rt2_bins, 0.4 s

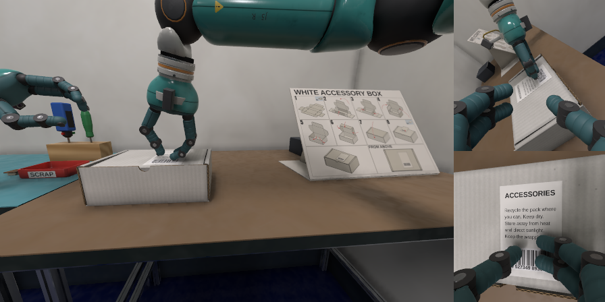R 510 125 899, 26 25 -93, 13 -96 -23, 14, tips 0 -17 145, 12 16 147, -12 13 145. L 489 306 982, 9 -94 -33, -73 17 -66, 36, tips 0 27 146, 12 -26 147, -12 -26 147. Base. Head 0 12. Camera 189 -1 967, 98 0 -21, 0 -100 0

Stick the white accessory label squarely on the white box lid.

0 128 128 128 128 128 128 217 128 128 128 128 128 128 128 132 130 128 128 128 128 128 128 183 128 128 128 128 128 128 128 128 128 128 128 128 128 128
